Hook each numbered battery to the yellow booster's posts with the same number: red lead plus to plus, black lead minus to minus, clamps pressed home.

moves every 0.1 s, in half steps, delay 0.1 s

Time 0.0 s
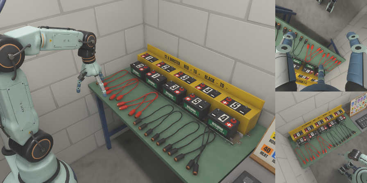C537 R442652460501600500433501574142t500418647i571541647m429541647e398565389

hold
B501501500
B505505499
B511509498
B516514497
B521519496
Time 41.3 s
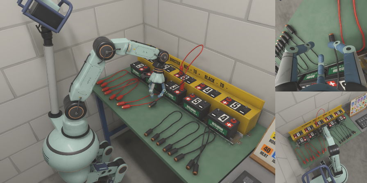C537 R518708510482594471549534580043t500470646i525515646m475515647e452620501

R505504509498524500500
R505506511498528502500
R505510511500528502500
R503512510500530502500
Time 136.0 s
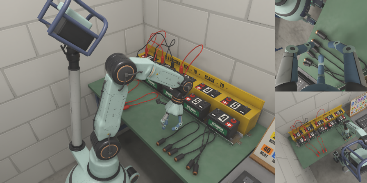C537 R532708443473594479575534556043t500470647i526515647m475515646e480606426

hold
R498506500495500506500
R494512497491500511500
R492522495488500517500
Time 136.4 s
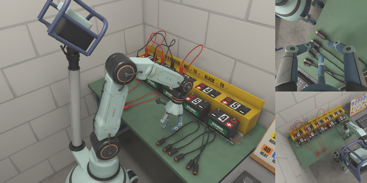C537 R531709443470593477574538556043t500470647i526515647m475515646e483607427

R489532493484500523500
R487542493482500524500
R487550493482500522500
R485560492486502519500
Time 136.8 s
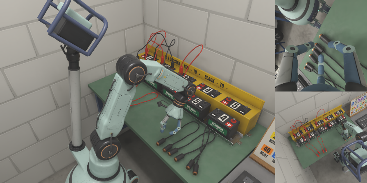C537 R528717441456583466566556550043t500470647i526515647m475515646e495614434

R485562491491502513500
R489552493495500508500
R490540495
R492532495
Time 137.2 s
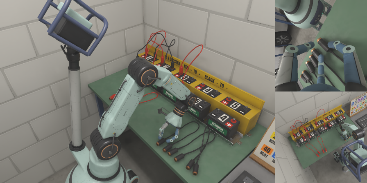C537 R525729440448576461561565546043t500470647i526515647m475515646e502620438

R496526496t500506500i495497500m505497500
R498516498t500512500i489494500m510494500
R500508500t500512500i489495500
R500506500t500504500i495499501m510496501
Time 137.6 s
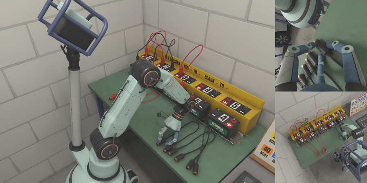C537 R525733439448576461561565546029t500477647i520509647m480510646e504621438

Rt500506497i495499497m503499498
R500508500t500508496i493498496m504498497
R498508500t500510496i492498496m504499496
Rt500510496i492497497m505498497
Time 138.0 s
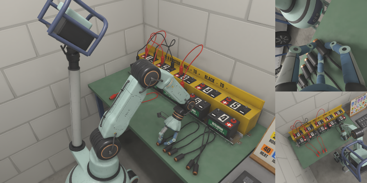C537 R525733439448576461561565546027t500476647i519509646m483508646e504621439

Ri493497497
hold
hold
R504486502505500494500
R503464508507500489500i493496497
